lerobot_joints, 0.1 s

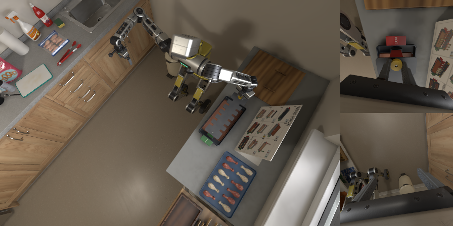R joints 23 114 -16 109 114 -90 11, 308 -458 177, 0 0 -100, 0 -100 0, 110. L joints 148 3 73 136 -142 -58 -149, 41 453 165, 0 0 -100, 27 96 0, 28. Torso joints 287. Base. Camera 679 444 1281, -20 -27 -94, -63 77 -9
{"right_j1.pos": 22.9, "right_j2.pos": 114.4, "right_j3.pos": -16.1, "right_j4.pos": 109.3, "right_j5.pos": 113.8, "right_j6.pos": -90.3, "right_j7.pos": 11.2, "right_grip.pos": 100, "left_j1.pos": 147.9, "left_j2.pos": 3.5, "left_j3.pos": 73.1, "left_j4.pos": 135.9, "left_j5.pos": -141.6, "left_j6.pos": -57.6, "left_j7.pos": -148.6, "left_grip.pos": 26, "t1.pos": 286.8, "forward.pos": 0.0, "left.pos": 0.0, "turn_left.pos": 0.0}

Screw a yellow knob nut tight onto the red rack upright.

{"right_j1.pos": 22.9, "right_j2.pos": 114.4, "right_j3.pos": -16.2, "right_j4.pos": 109.3, "right_j5.pos": 113.8, "right_j6.pos": -90.3, "right_j7.pos": 11.2, "right_grip.pos": 100, "left_j1.pos": 148.0, "left_j2.pos": 3.1, "left_j3.pos": 73.1, "left_j4.pos": 136.2, "left_j5.pos": -141.4, "left_j6.pos": -57.0, "left_j7.pos": -149.1, "left_grip.pos": 37, "t1.pos": 286.8, "forward.pos": 0.0, "left.pos": 0.0, "turn_left.pos": 0.0}
